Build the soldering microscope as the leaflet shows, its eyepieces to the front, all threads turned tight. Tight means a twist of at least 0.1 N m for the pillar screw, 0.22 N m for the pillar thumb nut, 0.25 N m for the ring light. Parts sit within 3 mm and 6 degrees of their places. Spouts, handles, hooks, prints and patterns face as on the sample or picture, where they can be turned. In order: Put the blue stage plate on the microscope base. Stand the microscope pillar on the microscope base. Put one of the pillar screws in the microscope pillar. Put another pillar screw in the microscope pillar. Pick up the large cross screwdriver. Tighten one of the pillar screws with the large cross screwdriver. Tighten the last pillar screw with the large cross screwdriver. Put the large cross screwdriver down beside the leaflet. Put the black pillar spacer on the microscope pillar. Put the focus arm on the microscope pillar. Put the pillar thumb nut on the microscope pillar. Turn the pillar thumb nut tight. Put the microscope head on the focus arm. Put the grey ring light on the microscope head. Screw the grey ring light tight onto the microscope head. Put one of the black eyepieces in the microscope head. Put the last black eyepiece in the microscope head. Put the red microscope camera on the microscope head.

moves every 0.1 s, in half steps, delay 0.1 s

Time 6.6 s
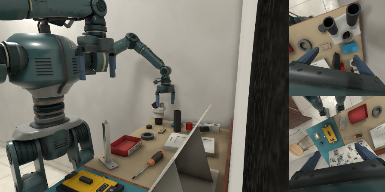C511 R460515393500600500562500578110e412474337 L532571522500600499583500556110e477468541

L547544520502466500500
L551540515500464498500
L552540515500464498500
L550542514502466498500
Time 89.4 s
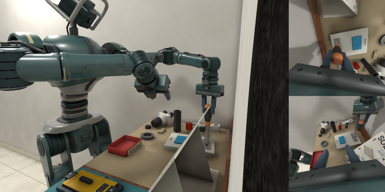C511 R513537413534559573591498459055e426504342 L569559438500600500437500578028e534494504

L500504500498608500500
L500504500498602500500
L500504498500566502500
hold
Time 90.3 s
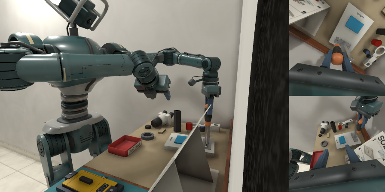C511 R513537413534559573591498459055e426504342 L569559438501600500510500599028e534494504

L500492500500416500500e500488498
L500500500500398500500
L500502500500396500500
L500500500500394500500
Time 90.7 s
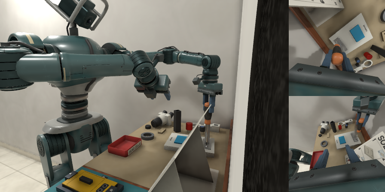C511 R513537413534559573591498459055e426504342 L569557438501600499461501592028e534493505

L500500500500392502500e500496498
L500500500500392502500
L500500498500394500500
L498502498500394500500e501496496
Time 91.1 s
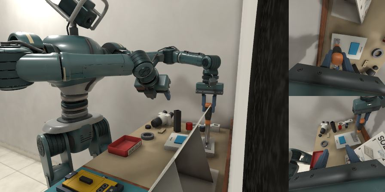C511 R513537413534559573591498459055e426504342 L569557438500600499407500537028e534492505

L498502500500394500500
L500500500500394500500
L502500500500392500500e500492498
L502500500500394500500
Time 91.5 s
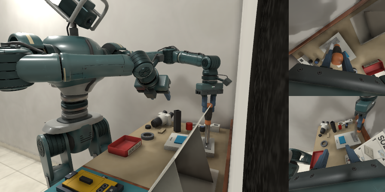C511 R513537413534559573591498459055e426504342 L569557438500600499408500460028e534492505

L500498498500392500500
L500500500500392500500
L500500500500394500500
L500500500500394500500e500494498
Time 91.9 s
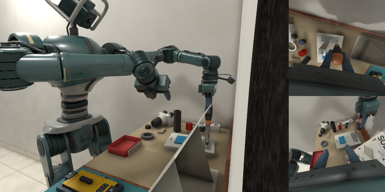C511 R513537413534559573591498459055e426504342 L569557438500600499463500407028e534491504

L500498500500394500500
L500498500500394500500
L502498500500394500500e500494498
L502500502500392500500
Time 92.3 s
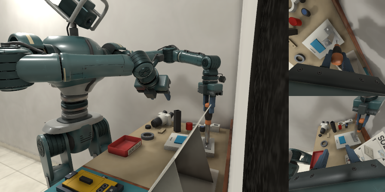C511 R513537413534559573591498459055e426504342 L569557438500600500539500408028e534491504

L500498500500394500500
L500502500500394500500e500494498
L500500500500400500500
L500498500500436500500
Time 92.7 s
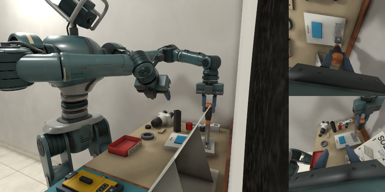C511 R513537413534559573591498459055e426504342 L569557438500600500593500462028e534490503

L500500502500476500500
L500500500
hold
hold
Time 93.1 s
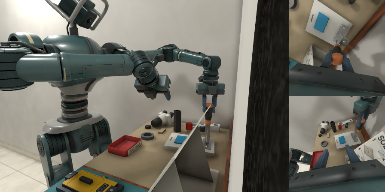C511 R513537413534559573591498459055e426504342 L569557438500600500600500490028e534489503

L500500498500500500500
L500502498
L498508498
L498512500
L500510502
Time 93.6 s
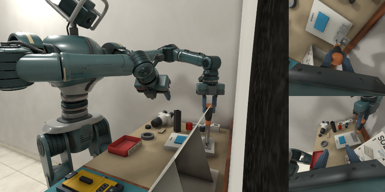C511 R513537413534559573591498459055e426504342 L569558438500600500600500490028e534490503

L501504504500506500500
L501504504500542500500
L500504502500582500500e500500500
L500504502500602500500
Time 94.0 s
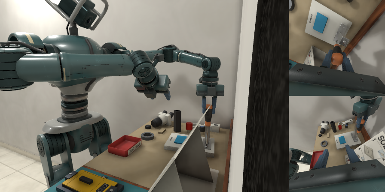C511 R513537413534559573591498459055e426504342 L569559438500600499598500478028e534491504

L500504500500608500500
L500504500502608500500
L500504500500608500500e500504500
L500504502500608500500
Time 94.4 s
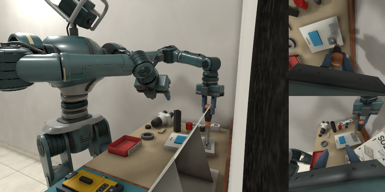C511 R513537413534559573591498459055e426504342 L569559438500600499555500417028e534491504

L500504502500608498500
L500504500500606498500e500498500
L502504500500608498500
L502504500500608500500
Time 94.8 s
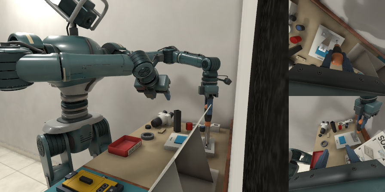C511 R513537413534559573591498459055e426504342 L569559438500600499480499402028e534492504

L502504500500610500500
L500504500498608498500e502502500
L500504500498606498500
L500504500498608498500
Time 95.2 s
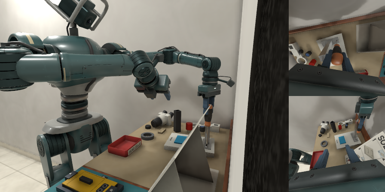C511 R513537413534559573591498459055e426504342 L569559438500600500416500445028e534492504

L502504498498610500500
L502504498498606500500e500502500
L500504498498606500500
L500504498498608500500
